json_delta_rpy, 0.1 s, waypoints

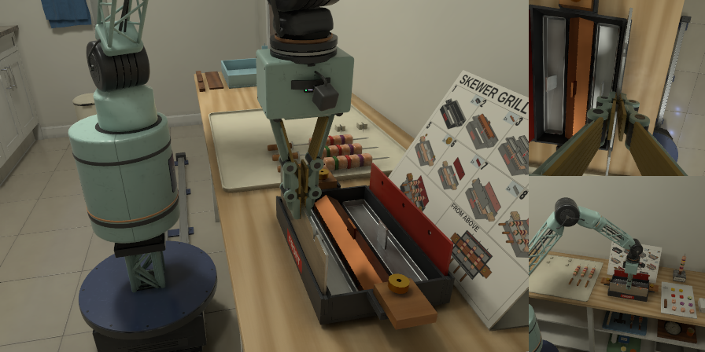R 360 -725 126, 0 4 -100, -100 3 0, 3. Base. Camera 189 -1305 482, 17 88 -45, 98 -21 -3

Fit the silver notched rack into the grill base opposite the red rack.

{"arm": {"position": {"x": 0.0, "y": 1.7, "z": -3.0}, "rotation": {"roll": -1.6, "pitch": 0.1, "yaw": 0.0}, "grip": 0.00}, "base": {"forward": 0.6, "left": -0.3, "turn_left": 0.0}}
